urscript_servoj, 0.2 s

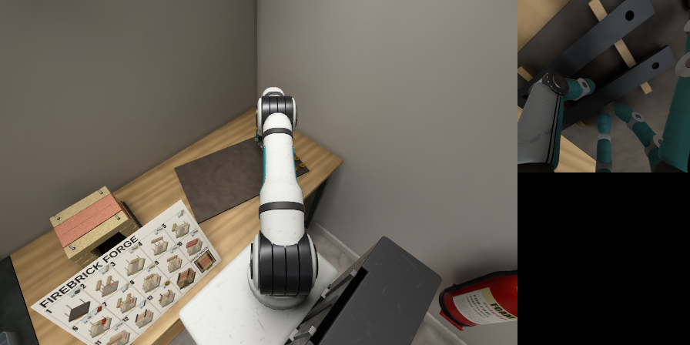R joints 44 71 56 0 53 -119, 556 -485 39, 0 0 -100, 26 96 0, 35, tips 0 -31 147, 113 -37 128, 13 19 146, -13 19 146, -113 -37 129. Torso joints 781. Base. Camera -4 131 900, 43 -43 -80, -70 -71 0
servoj([0.7750, 1.2436, 0.9738, -0.0003, 0.9267, -2.0786])
rq_move(199)
set_thumb([0.000, -0.031, 0.147])
set_index([0.113, -0.037, 0.128])
set_middle([0.013, 0.019, 0.146])
set_ring([-0.013, 0.019, 0.146])
set_little([-0.113, -0.037, 0.129])
set_torso([0.781])
set_base([0.000, 0.000, 0.0000])

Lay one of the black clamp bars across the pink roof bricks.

rq_move(202)
set_thumb([0.000, -0.029, 0.145])
set_index([0.111, -0.035, 0.131])
set_middle([0.012, 0.016, 0.145])
set_ring([-0.012, 0.016, 0.145])
set_little([-0.110, -0.036, 0.131])
